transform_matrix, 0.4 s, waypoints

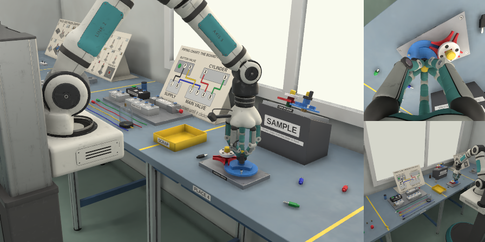R 515 -209 85, 0 -1 -100, 99 16 0, 14, tips 0 -13 146, 13 -4 146, 9 12 146, -10 13 146, -14 -4 146. Base. Camera -332 -980 590, 58 74 -34, 79 -62 1
matrix: -0.156 0.988 0.002 0.515 0.988 0.156 -0.010 -0.209 -0.010 0.000 -1.000 0.085; gripper: 0.014; thumb: 0.000 -0.013 0.146; index: 0.013 -0.004 0.146; middle: 0.009 0.012 0.146; ring: -0.010 0.013 0.146; little: -0.014 -0.004 0.146
base: 0.000 0.000 0.000

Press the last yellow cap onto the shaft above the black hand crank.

matrix: -0.156 0.988 -0.002 0.514 0.988 0.156 -0.009 -0.208 -0.008 -0.003 -1.000 0.076; gripper: 0.000; thumb: 0.000 -0.002 0.140; index: -0.003 0.001 0.136; middle: -0.001 -0.001 0.137; ring: 0.001 -0.002 0.136; little: 0.002 0.001 0.136
